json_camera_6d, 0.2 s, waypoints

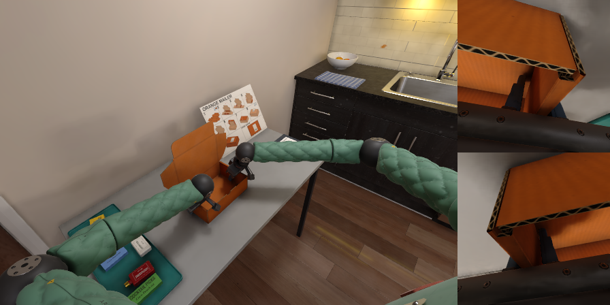R 18 120 1147, -26 58 77, -66 48 -58, 19. L -151 241 1001, -26 58 77, -66 48 -58, 28. Base. Camera 816, -4 -79 -61
{"right": {"position": [0.018, 0.120, 1.147], "rotation": [0.705, 0.662, -0.256, -0.659, 0.477, -0.582], "gripper": 0.019}, "left": {"position": [-0.151, 0.241, 1.001], "rotation": [0.706, 0.661, -0.254, -0.657, 0.477, -0.584], "gripper": 0.028}, "base": [0.000, 0.000, 0.000]}

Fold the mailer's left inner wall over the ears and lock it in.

{"right": {"position": [0.017, 0.121, 1.146], "rotation": [0.694, 0.680, -0.239, -0.665, 0.476, -0.576], "gripper": 0.032}, "left": {"position": [-0.151, 0.242, 1.000], "rotation": [0.691, 0.682, -0.240, -0.667, 0.473, -0.575], "gripper": 0.032}, "base": [0.000, 0.000, 0.000]}
